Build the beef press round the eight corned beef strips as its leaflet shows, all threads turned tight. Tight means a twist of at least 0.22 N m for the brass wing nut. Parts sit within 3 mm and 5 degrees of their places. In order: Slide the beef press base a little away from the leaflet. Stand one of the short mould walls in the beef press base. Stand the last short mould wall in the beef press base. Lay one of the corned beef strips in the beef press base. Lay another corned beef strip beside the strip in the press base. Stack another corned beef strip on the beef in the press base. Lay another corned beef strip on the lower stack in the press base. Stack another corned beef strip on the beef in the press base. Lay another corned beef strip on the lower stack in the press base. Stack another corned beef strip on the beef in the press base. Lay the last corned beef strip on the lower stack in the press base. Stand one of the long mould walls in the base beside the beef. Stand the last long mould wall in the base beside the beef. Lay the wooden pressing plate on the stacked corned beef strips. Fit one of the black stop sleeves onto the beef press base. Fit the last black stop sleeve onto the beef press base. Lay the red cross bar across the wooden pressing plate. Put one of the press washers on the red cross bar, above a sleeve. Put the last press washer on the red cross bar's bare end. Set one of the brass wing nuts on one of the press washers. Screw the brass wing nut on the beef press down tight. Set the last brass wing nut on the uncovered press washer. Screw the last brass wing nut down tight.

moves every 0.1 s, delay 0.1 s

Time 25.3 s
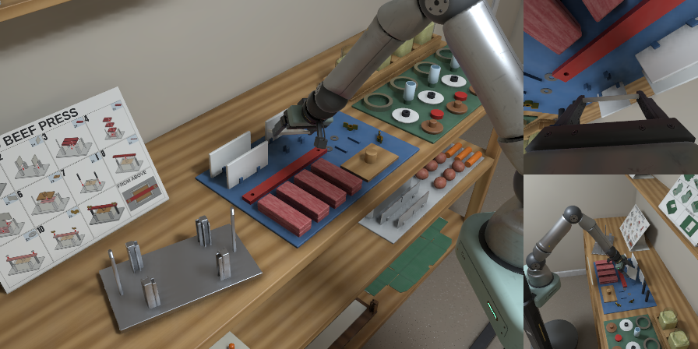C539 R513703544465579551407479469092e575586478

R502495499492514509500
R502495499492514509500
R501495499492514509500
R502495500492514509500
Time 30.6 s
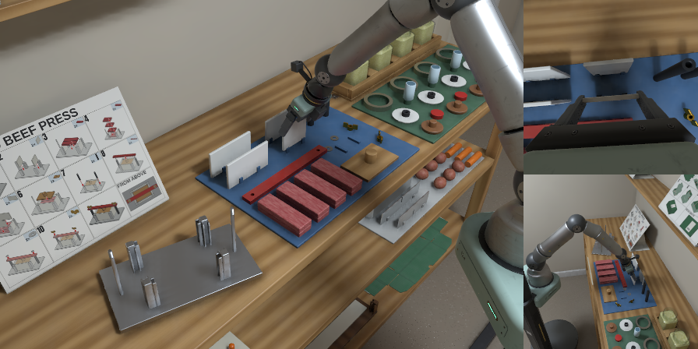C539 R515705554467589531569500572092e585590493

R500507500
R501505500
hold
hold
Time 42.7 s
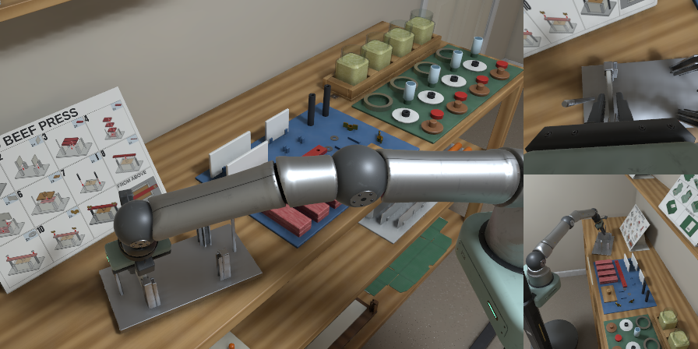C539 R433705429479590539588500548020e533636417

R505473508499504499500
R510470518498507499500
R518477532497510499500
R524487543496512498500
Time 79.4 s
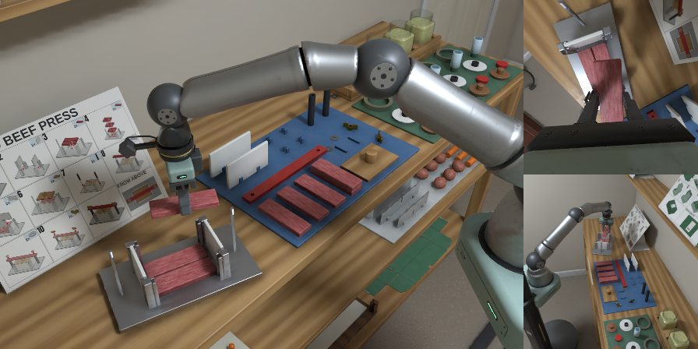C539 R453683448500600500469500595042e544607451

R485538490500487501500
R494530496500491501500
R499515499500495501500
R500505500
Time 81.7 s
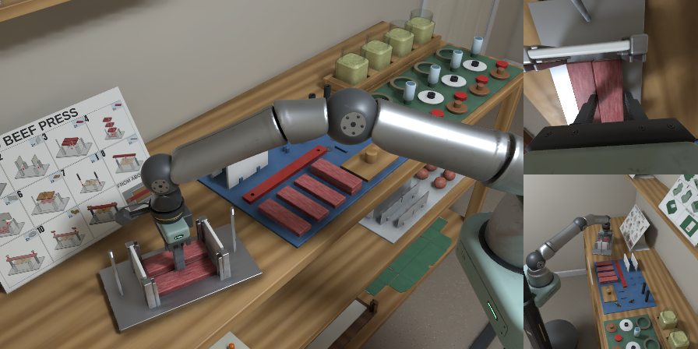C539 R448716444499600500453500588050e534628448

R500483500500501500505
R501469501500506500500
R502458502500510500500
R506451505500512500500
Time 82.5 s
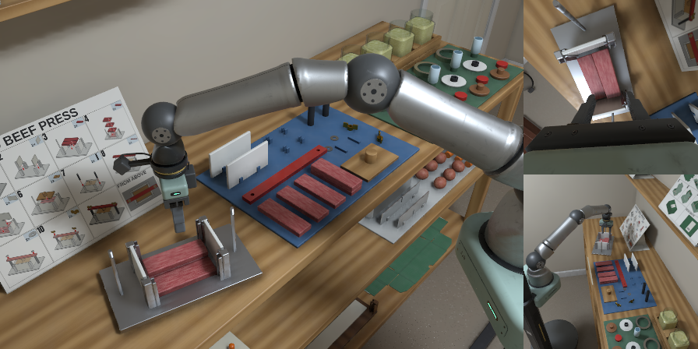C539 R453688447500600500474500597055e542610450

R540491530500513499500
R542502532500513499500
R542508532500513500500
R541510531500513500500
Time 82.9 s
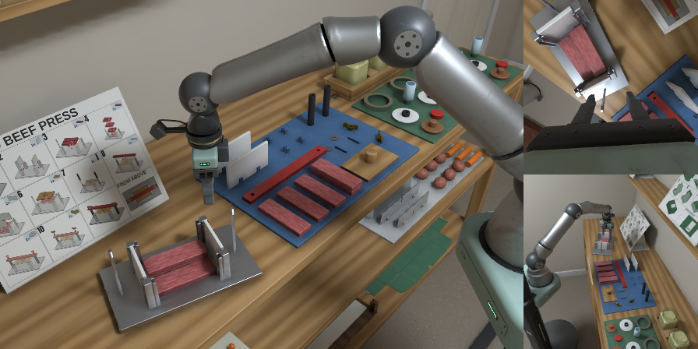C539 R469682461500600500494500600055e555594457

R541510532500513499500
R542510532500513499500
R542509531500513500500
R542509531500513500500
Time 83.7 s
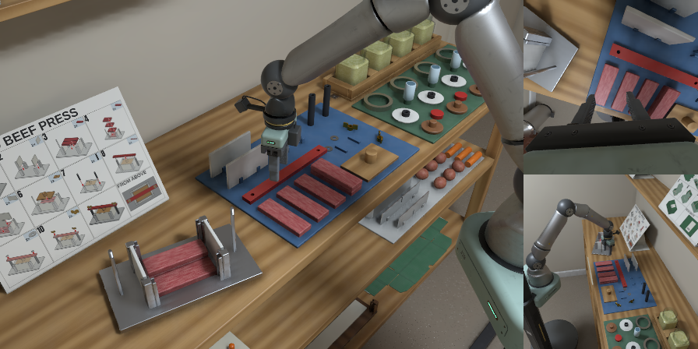C539 R506691489500600500534500594055e575579465

R542510532500513500500
R541510532500513499500
R541511531500513499500
R540516530500513500500
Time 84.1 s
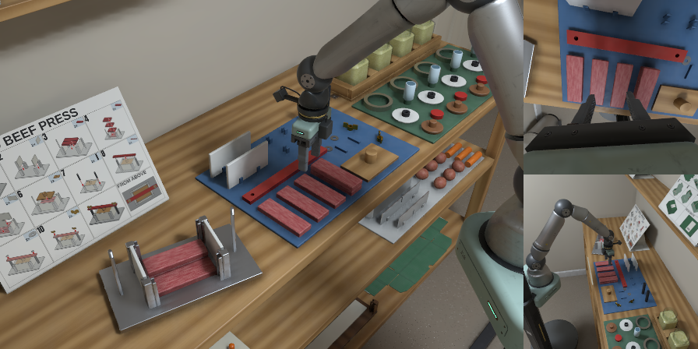C539 R524695503500600500552500586055e582577469

R538519528500513500500
R527521520500510500500e504507517
R515521512500507500500
R507513505501504500500
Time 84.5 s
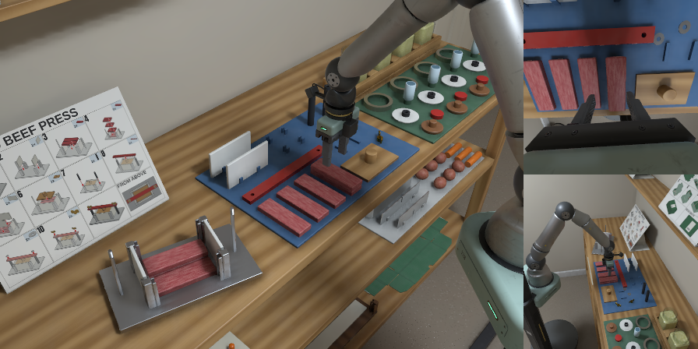C539 R539703515500600500567501575055e586578475

R502504501
R500500500
hold
hold
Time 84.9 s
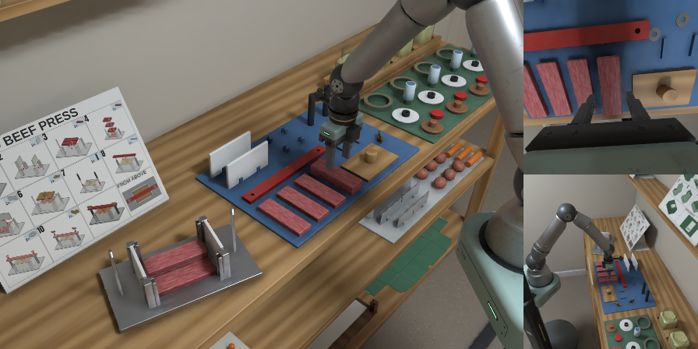C539 R541707516500600500569500572055e585579477

hold
R499510501499500499500
R499519501
R499520501
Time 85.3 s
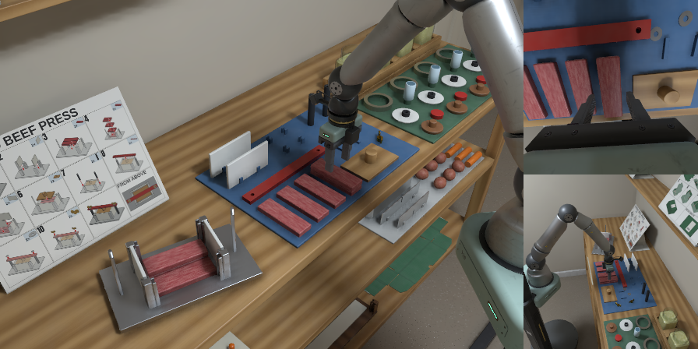C539 R541710516501600500569500572055e584580478

R500515500
R500509500
hold
hold
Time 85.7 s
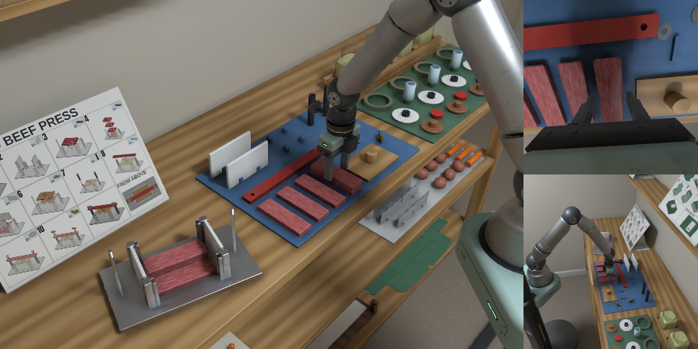C539 R541715517501600499569500572055e581584481

R500500500500499500486
hold
R500500500500500500500
hold
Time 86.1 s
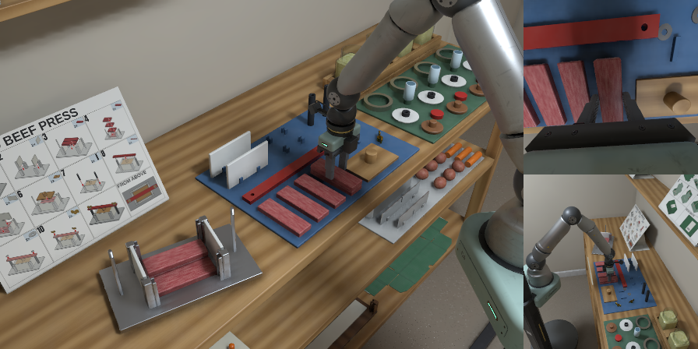C539 R541715517501600499569500573043e581584481

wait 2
R500491500
R498481499500499500500
R491471491501495500500
R482466483501490500500
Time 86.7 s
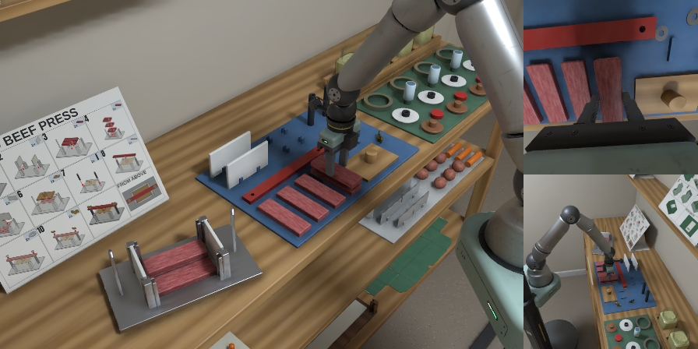C539 R541711516501600500568500573042e582582479

R473469474500487499500
R466476469500486499500
R462482466501486499500
R462484465501486499500
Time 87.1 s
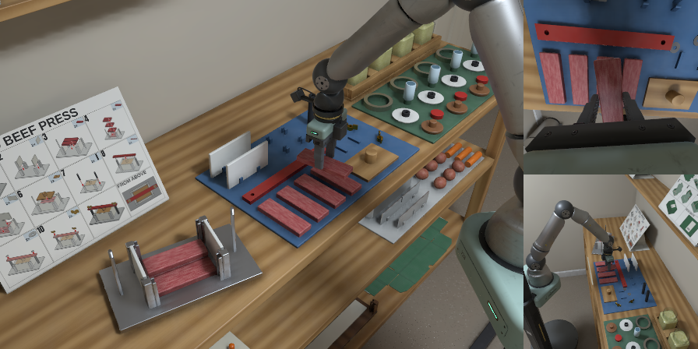C539 R530699506501600501554499584042e583577470

R462485464501486500500
R461486464501486500500
R461485464501486499500
R461485465501486499500
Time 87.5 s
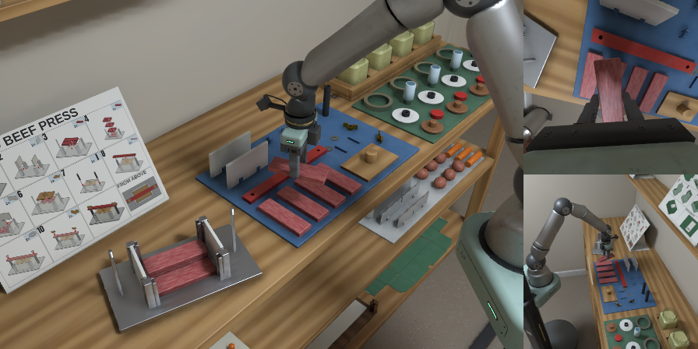C539 R513692490502600503535497594042e578577463

R462485465500486500500
R462486464500485500500
R461486464501485500500e482510493
R460487463501486500500
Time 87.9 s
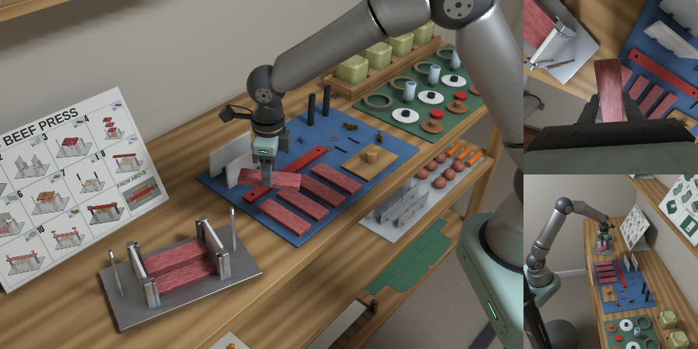C539 R496685474502600504513496599042e571580458

R461489465501486501500
R461491464501486501500
R460493463501486500500
R459497463501486500500
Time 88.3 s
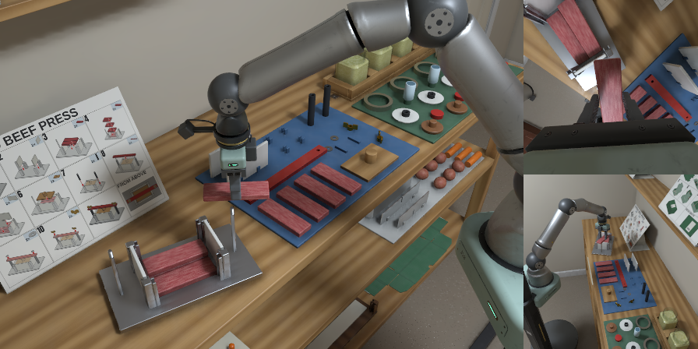C539 R479680458500600506491494599042e562586453

R460503464501486501500
R462510464501486501500
R465522468501486501500
R471532474501486501500
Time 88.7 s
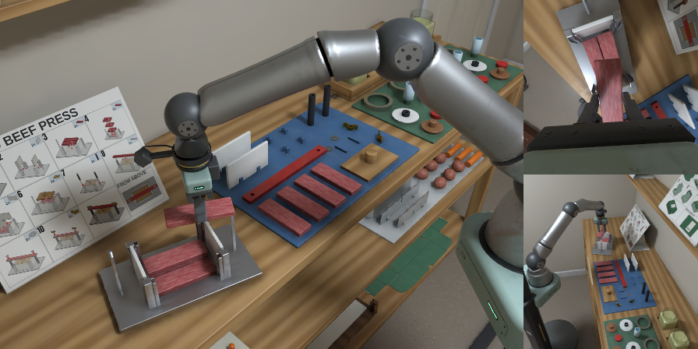C539 R462681441499600508470492595042e549599446

R483533485501488501500
R492529494501492501500
R498517499500496501500
R500505500
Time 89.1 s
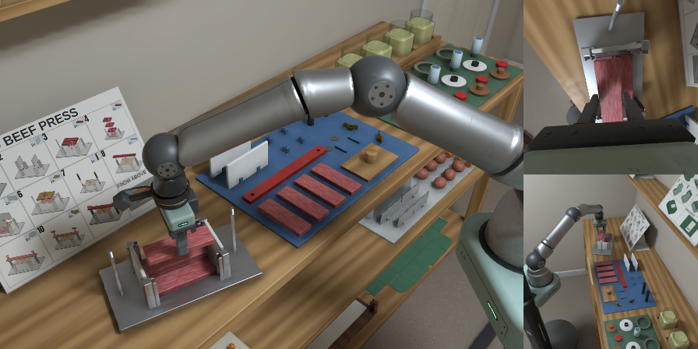C539 R453695433497600509454491588042e541611442

R500499501500500500500
R500499500
hold
hold
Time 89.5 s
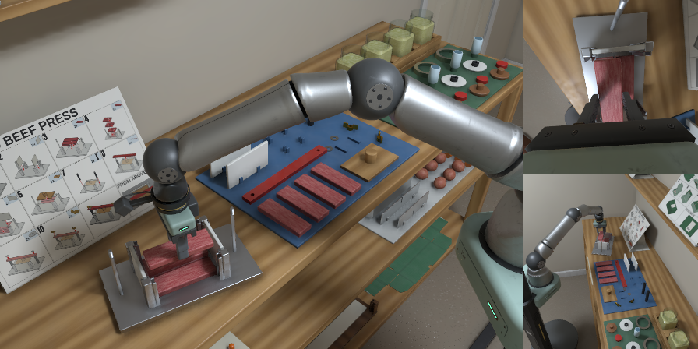C539 R453696433497600509453491588042e540611442

R501510500
R501522500
R501530500
R501531500
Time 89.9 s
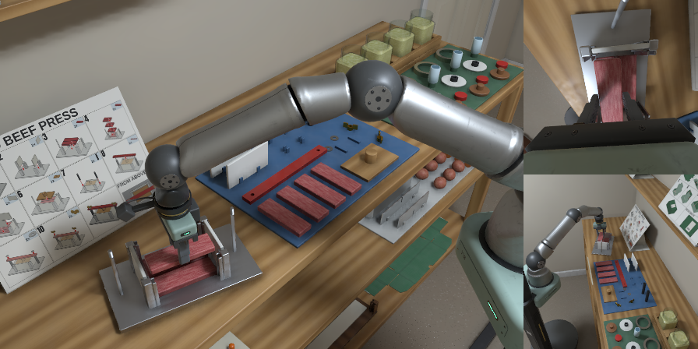C539 R453701433497600509453491588042e540613442

R501527500
R500520500
R500510500
hold
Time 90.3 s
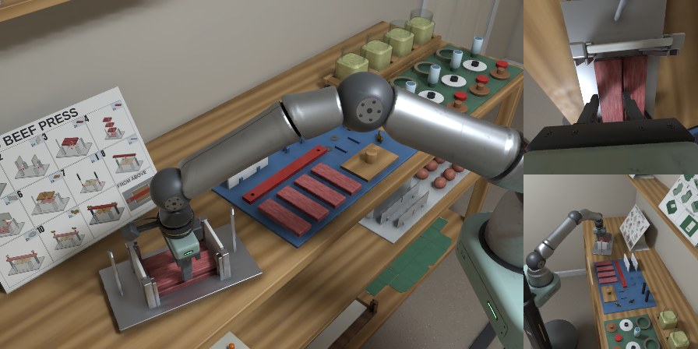C539 R454713433497600509453491588042e537618442

R500499500500500501500
hold
R500500500
R500501500500500500507
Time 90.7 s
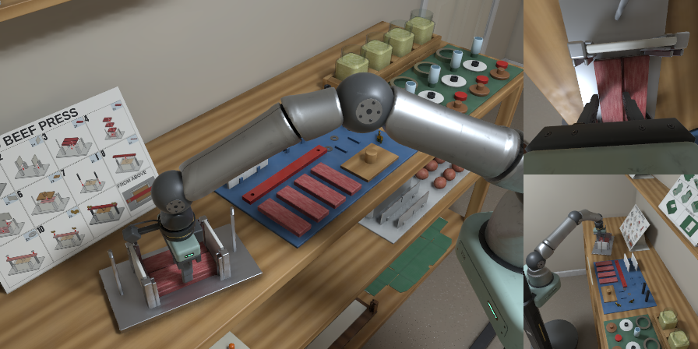C539 R454713433496600509453490588042e537617442

hold
hold
hold
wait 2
R500489500500502500505
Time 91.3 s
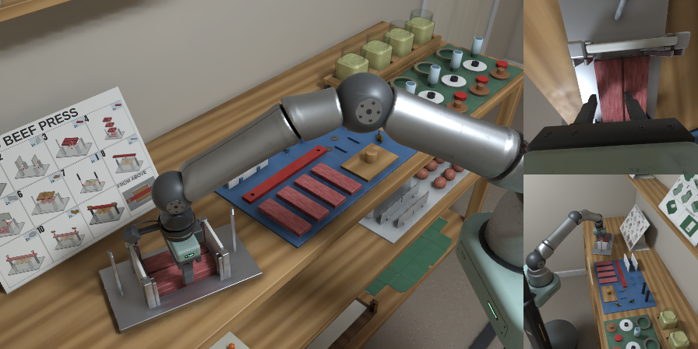C539 R454713433496600509453490588049e537618442

R502477501499505499500
R508465506499511499500
R515458513499516500500e517470509
R523458520499518500500
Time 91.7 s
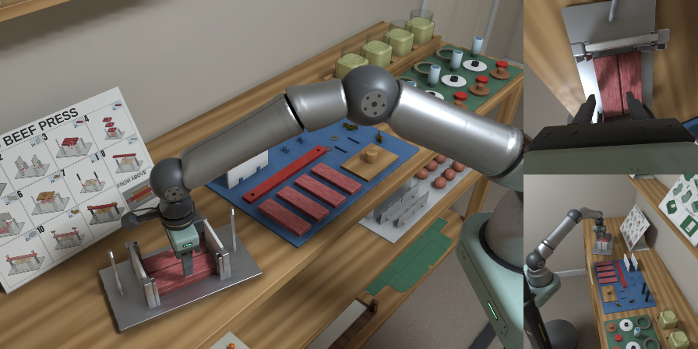C539 R455704434498600508461492592054e540612442

R530465525499518499500
R534473529498519499500
R537478532498519500500
R538482534499518500500
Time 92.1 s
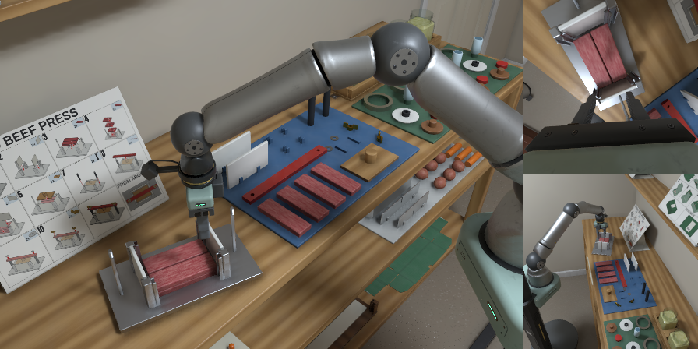C539 R467689445500600507488493599054e551596448

R539486533499518499500
R540491534498519499500
R540495535498519500500
R539503534499518500500
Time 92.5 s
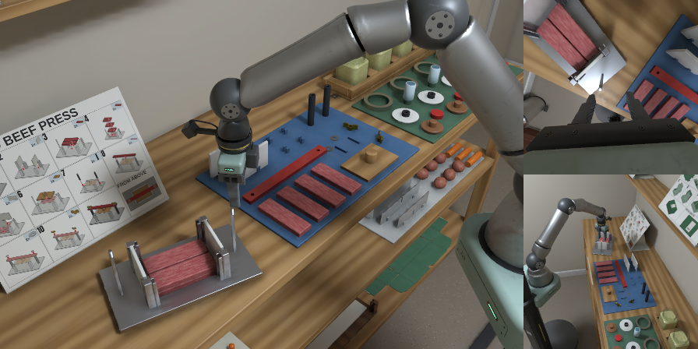C539 R484682460501600504517496599054e565584453

R538512533499518500500
R534524529498518500500
R529534525499518500500
R520544517499518501500
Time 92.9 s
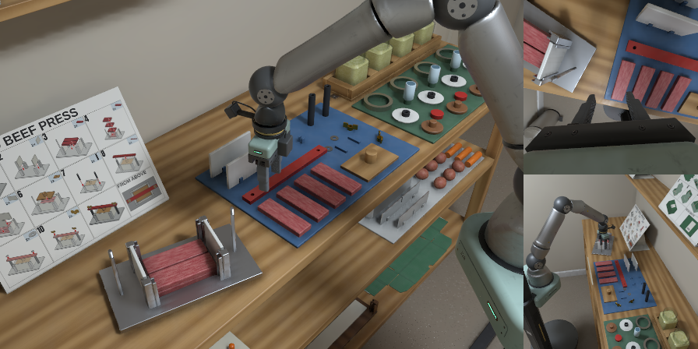C539 R501687475501600502543498590054e573578457

R512547511499518501500
R506541506499515500500
R502530502500511500500
R501516500e493506505
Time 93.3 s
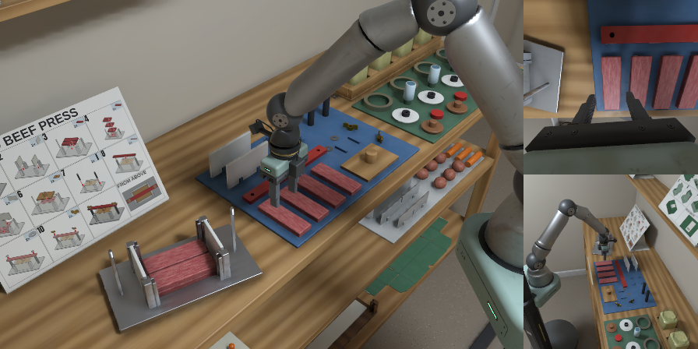C539 R507707480501600500565500576054e567584461

R500505499500501501500e499501504
hold
R500500500500500500500
hold
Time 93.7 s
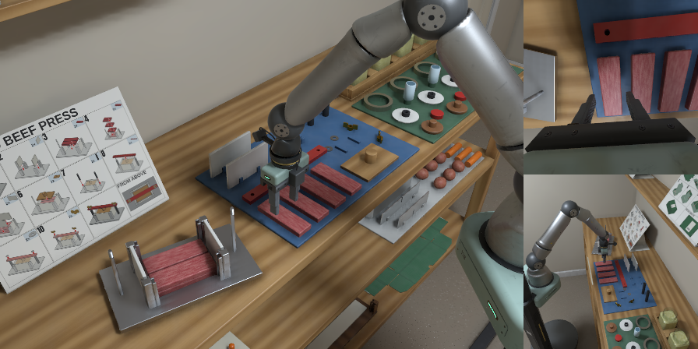C539 R507711480500600500569500572054e566585462

hold
R500512501
R500523502
R499524501
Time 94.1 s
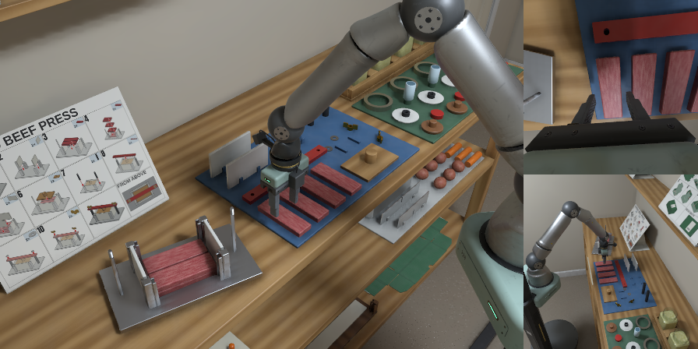C539 R507714481500600500569500572054e564587463

R500519500
R500511500
hold
hold
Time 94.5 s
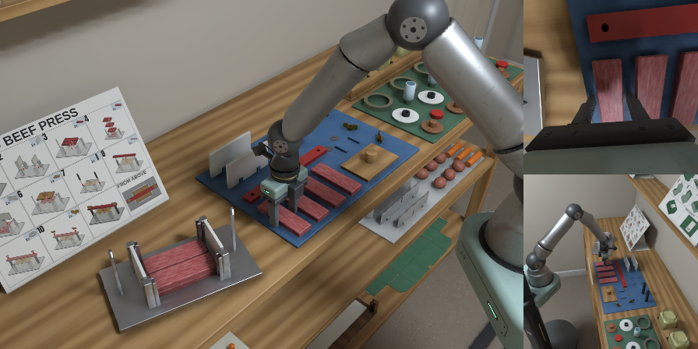C539 R507721481500600500569500572054e560591464

R500499500500500500486
R500500500
hold
hold
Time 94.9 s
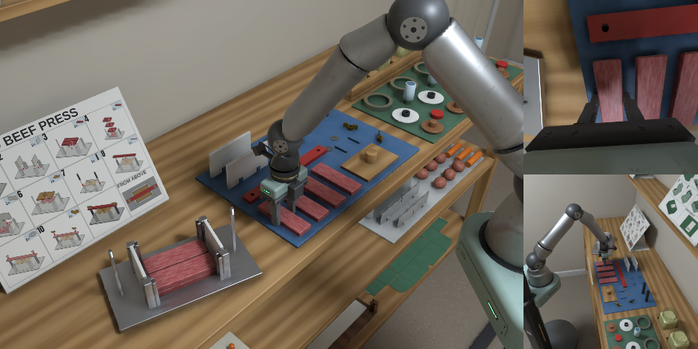C539 R507721481500600500569500572042e560591464

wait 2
R500492500
R500483500500499500500
R500471499500497500500
R499461499500493500500
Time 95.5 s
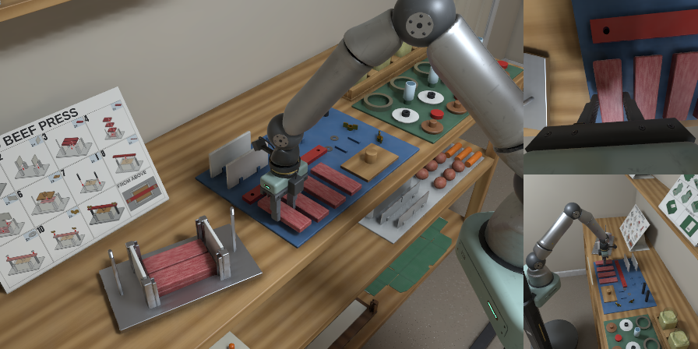C539 R507716481500600500568500573042e562589464

R494455497500488500500
R489454493500484500500
R481457488500482500500
R475462485500482500500
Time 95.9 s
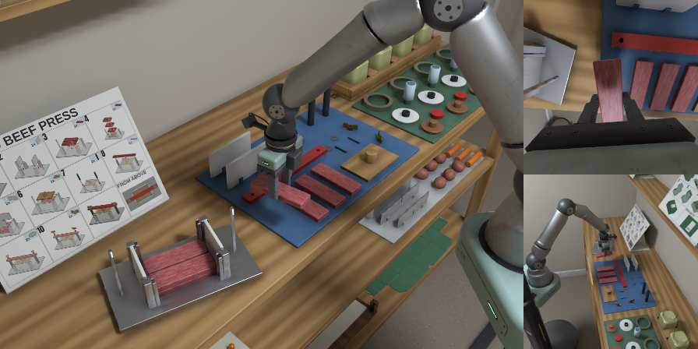C539 R503696478500600500552500585042e570581461

R468470482500482500500
R464476479500482499500
R461482476500482500500
R460487475500482500500
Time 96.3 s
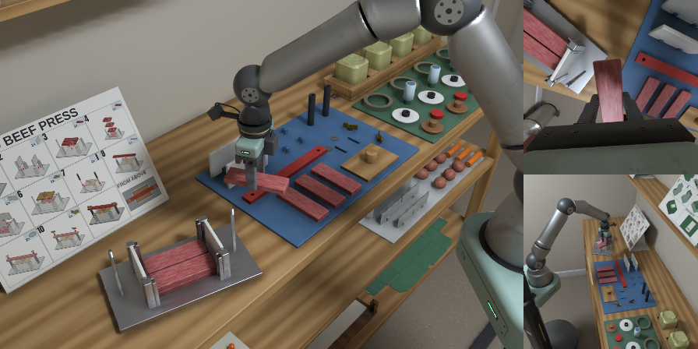C539 R489684470500600500527500596042e569582458

R459491475500482500500
R458494475500482500500
R458498475500482500500
R458502474500482501500
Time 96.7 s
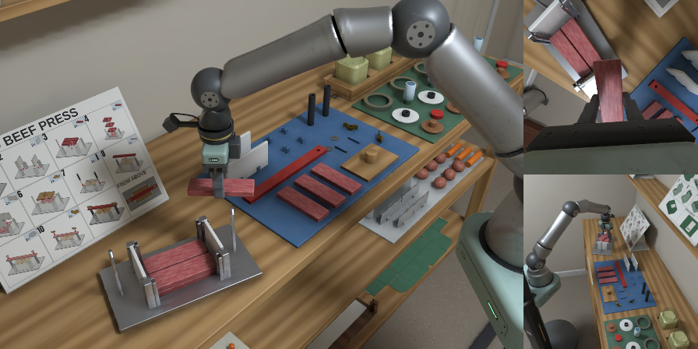C539 R471680458501600500499500600042e558590455

R459508475500482501500
R461514476500482500500
R466525480500482500500
R474533484500483501500
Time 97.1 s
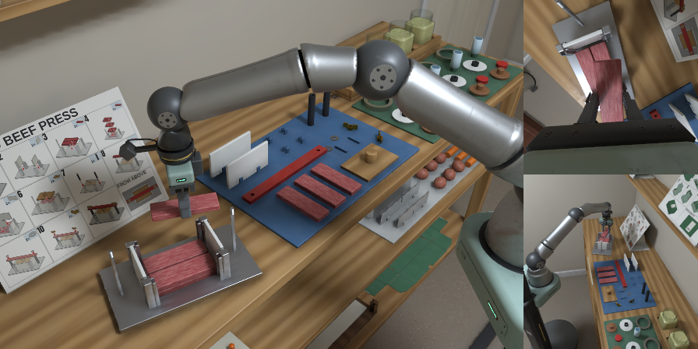C539 R454685447501600500471500596042e544607451

R485532491500486501500
R493526496500489501500
R498514500
hold
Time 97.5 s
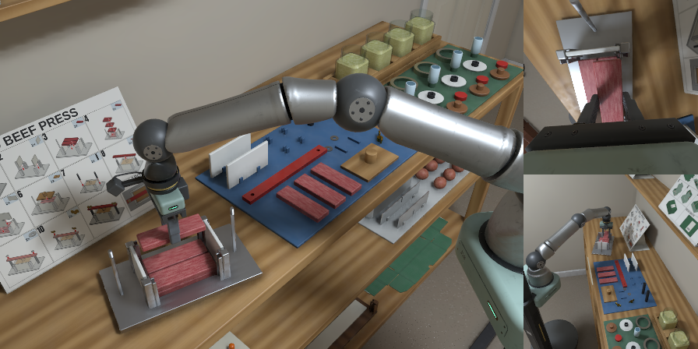C539 R448698444501600500453500588042e536621448

R500499500500500500500
hold
hold
hold
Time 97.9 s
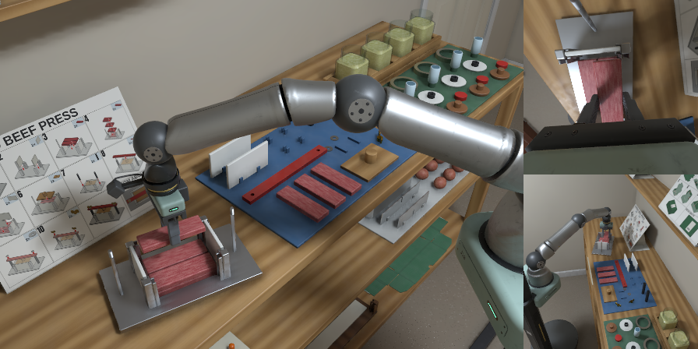C539 R448698444500600500453500588042e536622448

R500508500
R500518500
R500525500e497511505
R500527500
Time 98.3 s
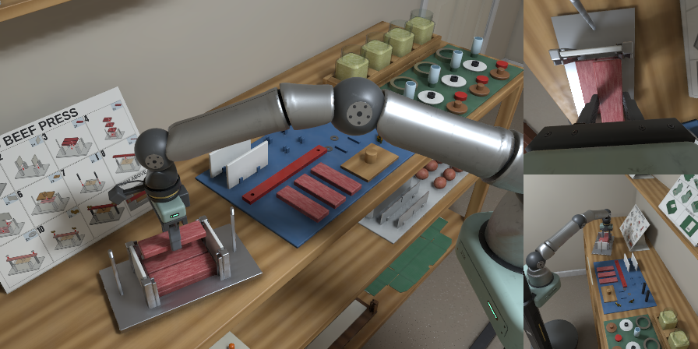C539 R448703444501600500453500588042e536623448

R500522500
R500516499
R500507500
hold
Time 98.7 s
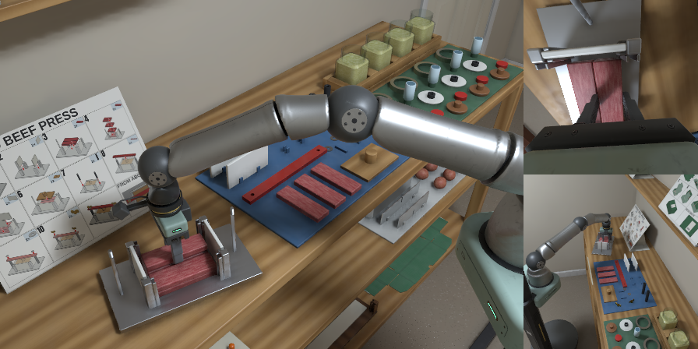C539 R448712444501600500453500588042e534628449

hold
hold
R500500500500500500508
hold
hold
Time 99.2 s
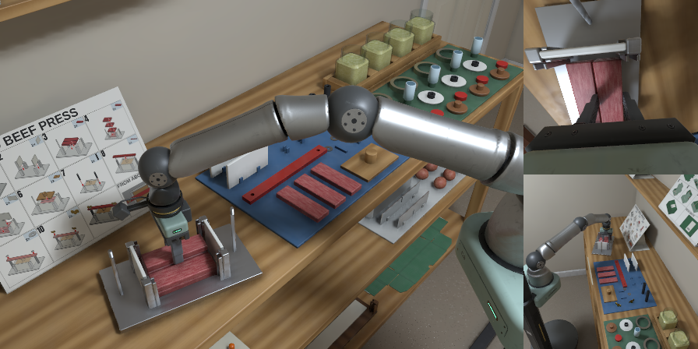C539 R448712444500600500453500588050e534628449

hold
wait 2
R500492500
R501482500500502500505
R503468501500507500500
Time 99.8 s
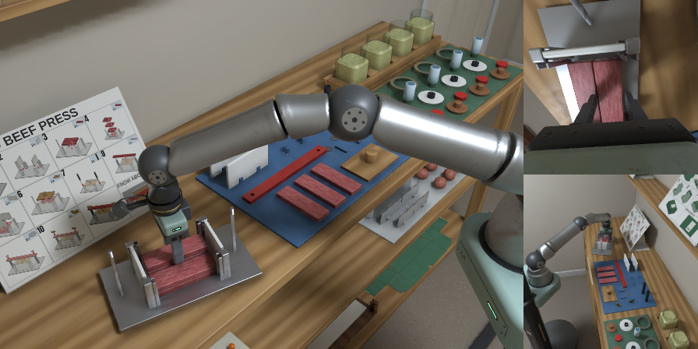C539 R448709444500600500453500588050e534627449

R506457504500512500500
R513453509500516500500
R521455515500517500500
R530464521500517500500
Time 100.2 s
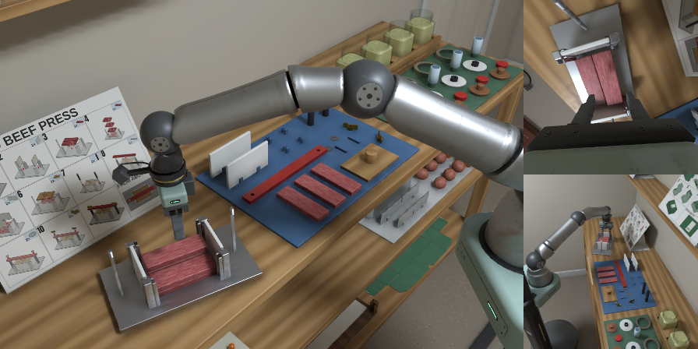C539 R452691446500600500472500596055e539616450

R538474525500517500500
R542486529500517500500
R544495530499517500500
R545503530499517499500
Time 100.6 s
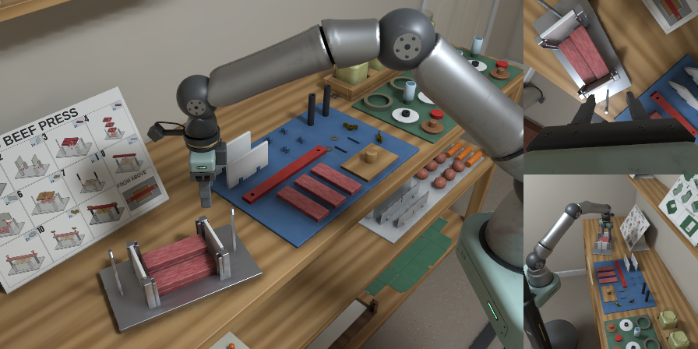C539 R469682458499600500497500600055e553596455

R545508530500517499500
R543511530500517500500
R543513529500517500500
R543515529500517499500
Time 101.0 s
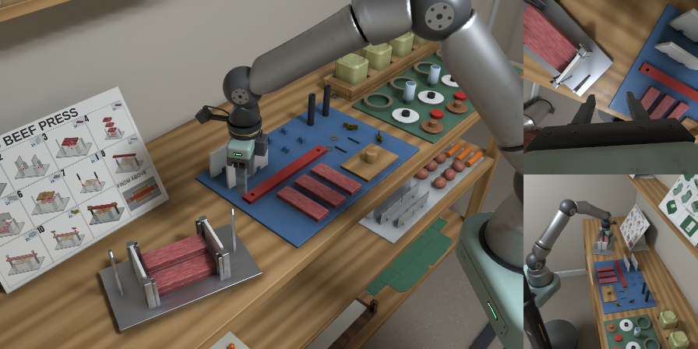C539 R488686472499600500524500597055e566584459

R542518529500517499500
R541521528500517500500e516493511
R540524527500517500500
R537530524500517499500
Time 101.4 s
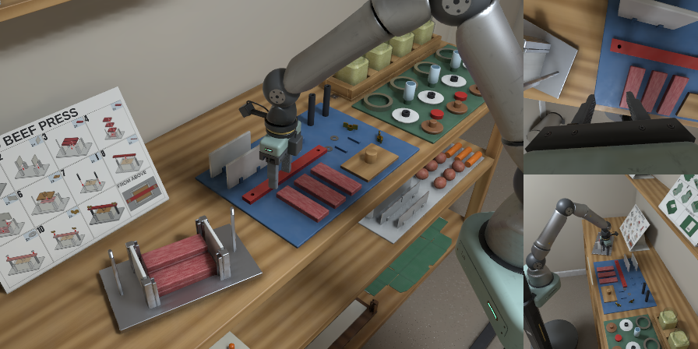C539 R506694484499600500548500588055e574580463

R531534521500516499500
R521533514500514500500
R511528507500510500500
R504516502500505500500
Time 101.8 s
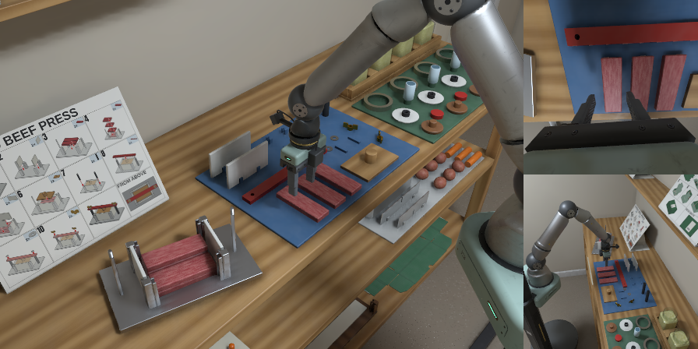C539 R518708492500600500567500574055e574581467

hold
hold
hold
hold
R499510501501500500500
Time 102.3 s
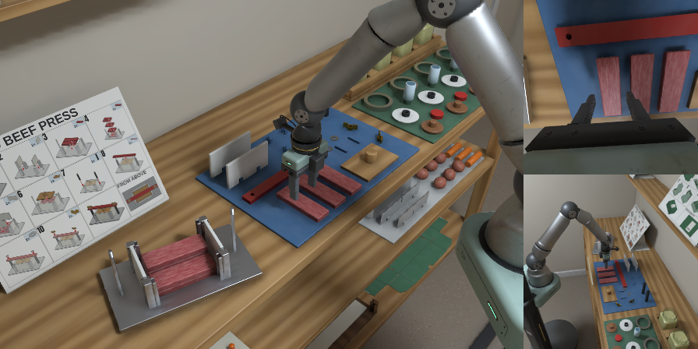C539 R519711493500600500569500573055e572583468

R498519501
R498521500
R499515500
R500508500
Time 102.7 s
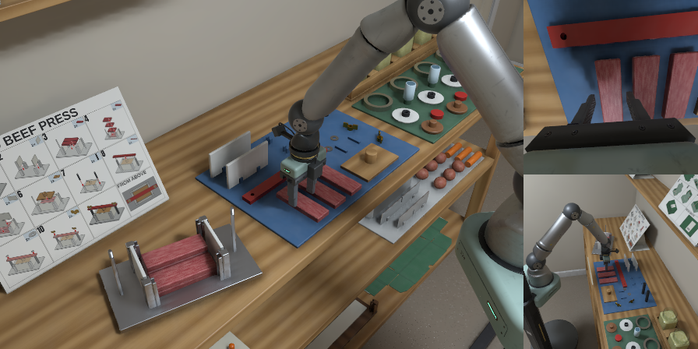C539 R518717493500600500569500572055e568587470

R500503500
hold
hold
R500500500500500500486
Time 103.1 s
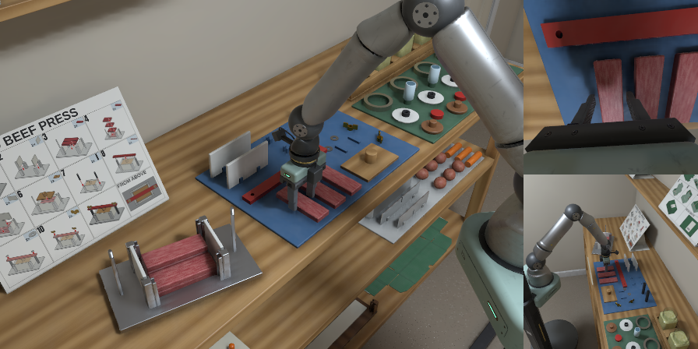C539 R518719493500600501569500573055e567588470

hold
hold
hold
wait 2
R500491500
